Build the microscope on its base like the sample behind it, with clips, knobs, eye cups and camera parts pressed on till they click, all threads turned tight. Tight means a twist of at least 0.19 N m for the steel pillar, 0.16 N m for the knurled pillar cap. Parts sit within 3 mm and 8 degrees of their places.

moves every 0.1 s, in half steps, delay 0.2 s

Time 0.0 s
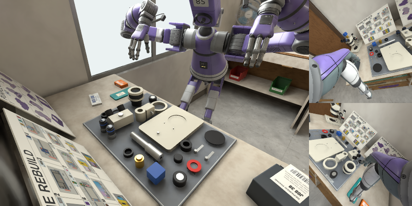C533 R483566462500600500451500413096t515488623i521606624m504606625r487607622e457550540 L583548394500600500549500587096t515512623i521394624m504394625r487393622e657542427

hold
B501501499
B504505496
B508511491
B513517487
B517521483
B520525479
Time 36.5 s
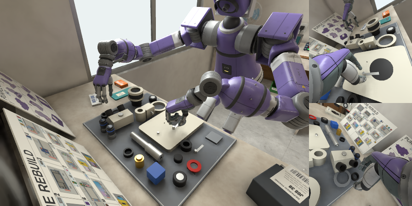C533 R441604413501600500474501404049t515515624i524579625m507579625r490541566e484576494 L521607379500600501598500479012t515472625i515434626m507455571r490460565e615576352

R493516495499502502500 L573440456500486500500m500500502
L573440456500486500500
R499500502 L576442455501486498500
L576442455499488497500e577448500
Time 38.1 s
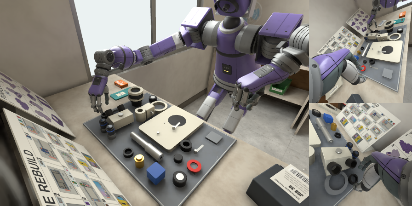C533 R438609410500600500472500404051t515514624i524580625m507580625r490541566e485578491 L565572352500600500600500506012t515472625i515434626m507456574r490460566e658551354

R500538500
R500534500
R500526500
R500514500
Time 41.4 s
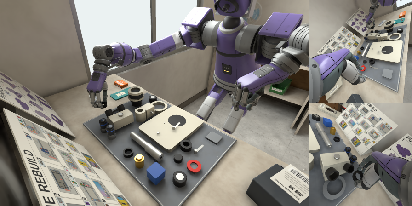C533 R440601405500600500476500403030t515523624i524569625m506568625r490542556e484573484 L565572352500600500600500506012t515472625i515434626m507456574r490460566e658551354

R516500427502474501500
R512510442500482500500
R509518461500490500500
R504524480
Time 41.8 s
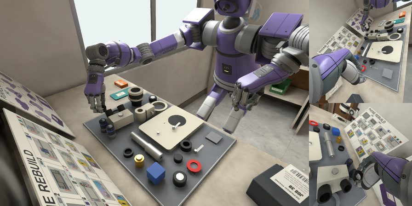C533 R443599389500600501495501400030t515523624i524569625m506568625r490542556e486567468 L565572352500600500600500506012t515472625i515434626m507456574r490460566e658551354

R500520494
R500512500
hold
hold
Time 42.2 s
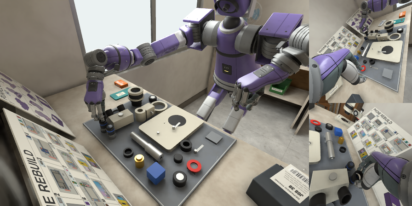C533 R444603385500600501498501400030t515523624i524569625m506568625r490542556e487568465 L565572352500600500600500506012t515472625i515434626m507456574r490460566e658551354

R500502500
R501506498
R499508497
R499510497501500498500
R501508498
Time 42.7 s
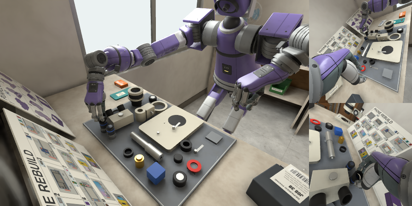C533 R444604385500600501498501400030t515523624i524569625m506568625r490542556e487568465 L565572352500600500600500506012t515472625i515434626m507456574r490460566e658551354

R500508500
R499508502
R500510500
R500508500
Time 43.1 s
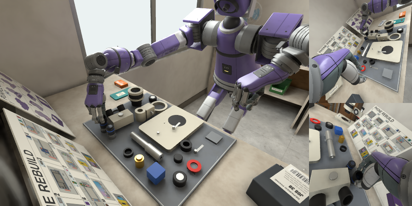C533 R444606385501600501498501400030t515523624i524569625m506568625r490542556e487568464 L565572352500600500600500506012t515472625i515434626m507456574r490460566e658551354

hold
R500500500
hold
hold
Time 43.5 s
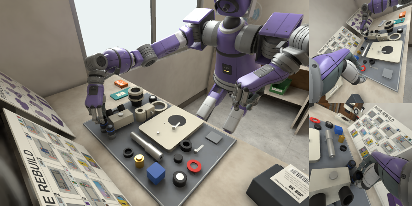C533 R444606385501600501498501400030t515523624i524569625m506568625r490542556e488568464 L565572352500600500600500506012t515472625i515434626m507456574r490460566e658551354

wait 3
Rt501509498i499495499m500497499
Rt500501500i500499500m500499500
Rt500499500i500501500m500501500
Rt500499500i500502500m500502500
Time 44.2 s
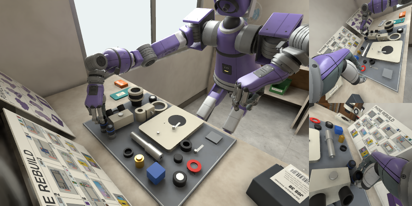C533 R444606385501600501498501400031t515523624i524569625m506568625r490542556e488568464 L565572352500600500600500506012t515472625i515434626m507456574r490460566e658551354

Rt500498500i500503500m500502500
Rt500498500i500503500m500503500
Rt500497500i500503500m500503500
Rt500499500i500503500m500503500r500499504
Rm500502500r500499505
Rm500502500r500499505
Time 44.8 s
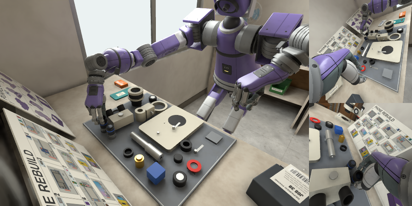C533 R444606385501600501498501400039t515519624i524574626m506573625r490542556e488568464 L565572352500600500600500506012t515472625i515434626m507456574r490460566e658551354

Rr500499505
Rr500499505
R499496502
R500488504
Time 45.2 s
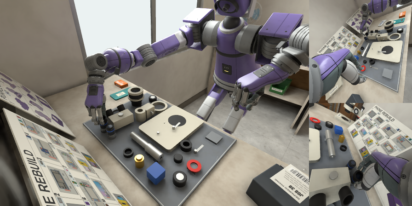C533 R444606385501600501498501400041t515519624i524575626m506575625r490541563e488568464 L565572352500600500600500506012t515472625i515434626m507456574r490460566e658551354

R500480504499500502500
R499478504
R499482502t500501500i500499500
R499488502t501506500i499497500m500498500r500500499
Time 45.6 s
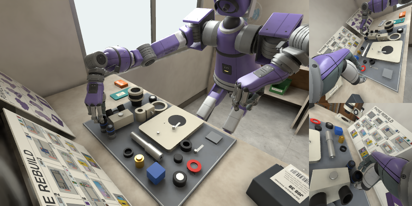C533 R444603385500600501498501400041t515519624i524575626m506575625r490540566e487568465 L565572352500600500600500506012t515472625i515434626m507456574r490460566e658551354

R500492500t500502500i500497500r500500501
Rt500503500r499500500
Rt501509498i500494499m500495499r500500498
Rt500502500i500497500m500498500r501500500
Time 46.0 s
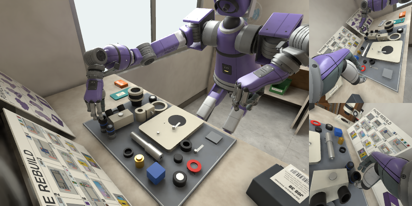C533 R444601386500600501498501400036t515522624i524572626m506573625r490540566e487567465 L565572352500600500600500506012t515472625i515434626m507456574r490460566e658551354

Rt500503500i500495500m500496500r500500501
Rt499501501i500496500m500497501
Ri500495500m500496501
Rt500503500i500495500m500496500
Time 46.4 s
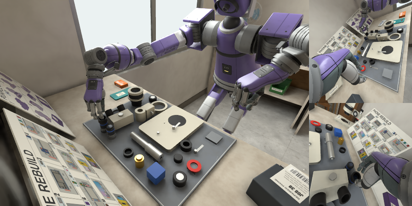C533 R444601386500600501498501400027t515526624i524567625m506569625r490540566e487567465 L565572352500600500600500506012t515472625i515434626m507456574r490460566e658551354

Rt500504500i500495500m500495500
Rt500504500i500495500m500495500
Rt500504500i500495500m500495500
Rt500504500i500496500m500495500
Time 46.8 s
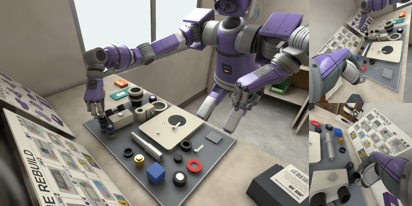C533 R444601386500600501498501400017t515530624i524561625m506564625r490540566e487567465 L565572352500600500600500506012t515472625i515434626m507456574r490460566e658551354

Rt500504500m500495500
Rt500504500
Rt500504499i499497499m500498499r500500499
R500502500t500501500i500499500m500499500r501500500
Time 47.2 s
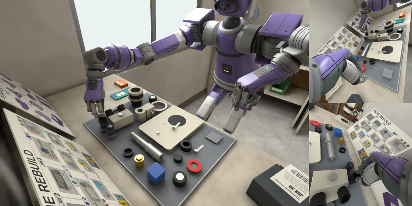C533 R444601386500600501498501400007t515535624i524557625m506558626r490540566e487567465 L565572352500600500600500506012t515472625i515434626m507456574r490460566e658551354

R500508500
R500514500i500501500
R499516502i500501500
R501516503t500501500r499500500
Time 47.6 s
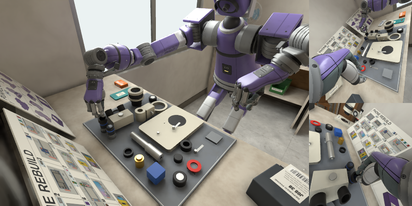C533 R444602386500600501498501400004t515537624i524556625m506556625r491540566e487568465 L565572352500600500600500506012t515472625i515434626m507456574r490460566e658551354

R501514503
R501520503500500500500
R499526504m501501500
R499530504
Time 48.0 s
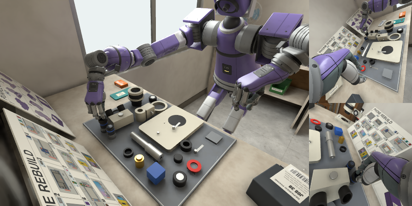C533 R444604386500600500498500400004t515537624i524556625m506556625r490540566e487569466 L565572353500600500600500506012t515472625i515434626m507456574r490460566e658551354

R500536504
R500540504m500502502
Rm500503502
Rt499500500
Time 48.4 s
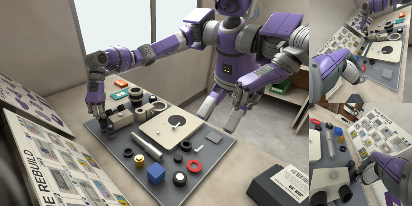C533 R444604386499600499498499400003t516538624i524556625m507555624r490540566e487569466 L565572353500600500600500506012t515472625i515434626m507456574r490460566e658551354

hold
Rm500504503
Rt498500501
R499546504t499503499i500498499m500501501
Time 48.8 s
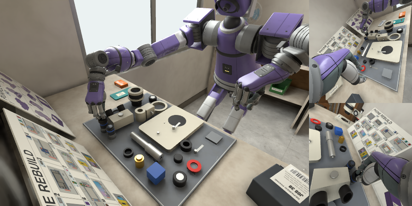C533 R444604386499600499498499400003t516538624i524556625m506555624r490540566e487569466 L565572353500600500600500506012t515472625i515434626m507456574r490460566e658551354

R500550504t500509497i499496498m500498499r500500497
Rt501512496i499494498m500495498
R499550502t501513496i499495499r500500497
Rt501513496i499496499m500494498r500500497
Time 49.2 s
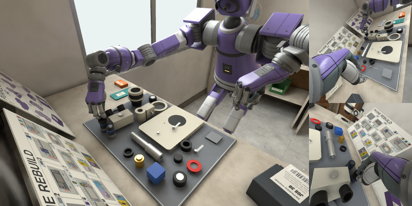C533 R444604387499600499498499400000t516541623i523552624m506555624r490540564e487570467 L566571353500600500600500506012t515472625i515434626m507456574r490460566e658551354

hold
R499546497t501508497i500498499m499496498r500500497
R498536495t501505499i500499500m499498499r500501497
R498522495t501503499i500501500m499499499
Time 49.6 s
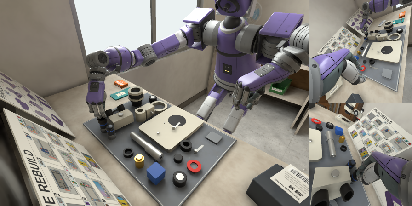C533 R444604387500600499498499400000t515542622i523551624m507554624r490540561e487570467 L566571353500600500600500506012t515472625i515434626m507456574r490460566e658551354

R498506493t501503500m500499500r500501497
R497488490t501503500i500501500r500501498
R498470493r500501499
R501460498t500495501i501503501m500503501r500499505
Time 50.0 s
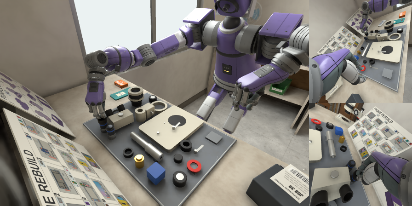C533 R444603386500600501498501400000t515542623i523553624m506553624r490542557e487568465 L565572352500600500600500506012t515472625i515434626m507456574r490460566e658551354

R500460500
R500472500r500499506
Rt500498501r500499505
hold
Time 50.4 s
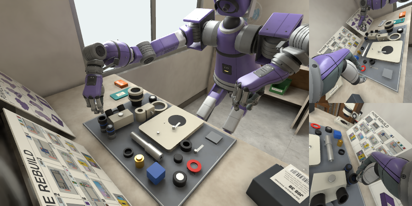C533 R444596386500600500498500400003t515538624i524556625m506556625r490541562e486565465 L565572352500600500600500506012t515472625i515434626m507456574r490460566e658551354

hold
R500496500 L500500500
R499494502
hold
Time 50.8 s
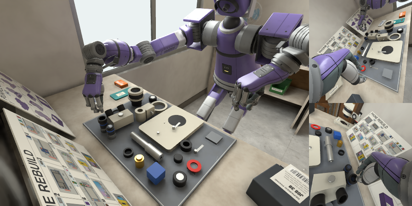C533 R444595386500600500498500400004t515537625i524556625m506556625r490540566e486565465 L565572352500600500600500506012t515472625i515434626m507456574r490460566e658551354

hold
R500500500
hold
R500502500
R500512500
R500522500
R501528498
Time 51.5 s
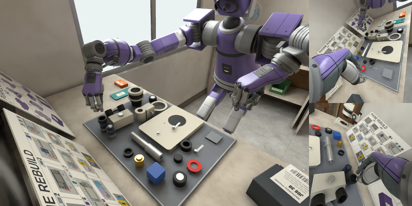C533 R444595386500600500498500400004t515537625i524556625m506556625r490540566e486565465 L565572352500600500600500506012t515472625i515434626m507456574r490460566e658551354

R501526498
R500520500
R500508500
hold
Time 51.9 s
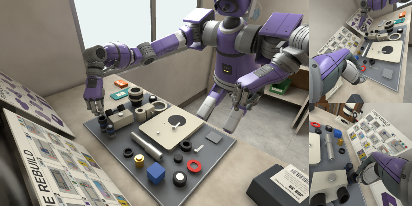C533 R444600386500600500498500400004t515537625i524556625m506556625r490540566e487567465 L565572352500600500600500506012t515472625i515434626m507456574r490460566e658551354

R500502500
R500508500
R500514500
R500516500
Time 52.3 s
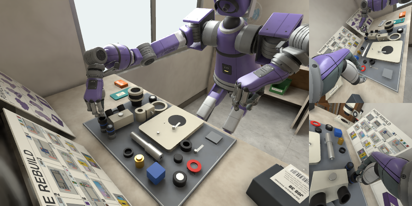C533 R444601386500600500498500400004t515537625i524556625m506556625r490540566e487568465 L565572352500600500600500506012t515472625i515434626m507456574r490460566e658551354

R500514500
R501512503
R501514503
R499520502
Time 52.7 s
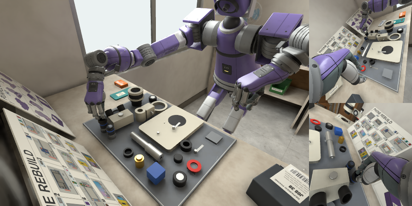C533 R444603386500600500498500400004t515537625i524556625m506556625r490540566e487569465 L565572352500600500600500506012t515472625i515434626m507456574r490460566e658551354

R499524502
R500528504m500501501
R500532504
R499538504i500501501m500502502
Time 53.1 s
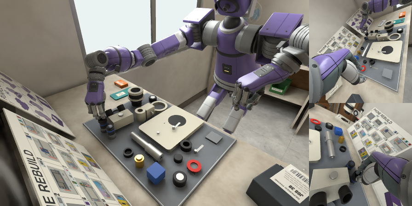C533 R444604386500600499498499400004t515537625i524555625m506555624r490540566e487569466 L565572353500600500600500506012t515472625i515434626m507456574r490460566e658551354

R499542504t499501499
R498542506i500502501
Rt499501500
Rm501502502
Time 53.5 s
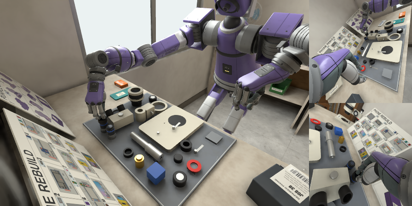C533 R444604386499600499498499400003t516537624i523555625m506556624r490540566e487570466 L566571353500600500600500506012t515472625i515434626m507456574r490460566e658551354

hold
R499542504m500502502
R499538504t498500500i500500499
R499526502
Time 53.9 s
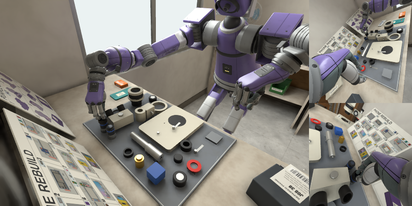C533 R444604386499600499498499400003t516538624i524557626m507556625r490540566e487570466 L566572353500600500600500506012t515472625i515434626m507456574r490460566e658551354

R498508499t498499501
R499488497t498499501
R506474491t498494501i500504501m501506502
R525474469498506499500t500489500i500510501m500511500
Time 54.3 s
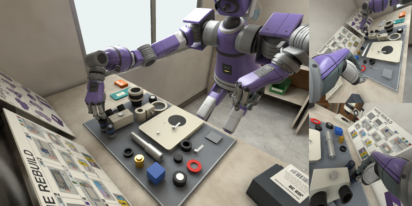C533 R444604386500600500498500400004t515538624i524557625m506557626r490540566e487569465 L565572352500600500600500506012t515472625i515434626m507456574r490460566e658551354

R547492447500512500500t501485500i500514501m500513499
R561510432500516500500t501483500i500517500m500515499
R570518422500518500500t501486500i500514500m500513499
R573518419500518500500
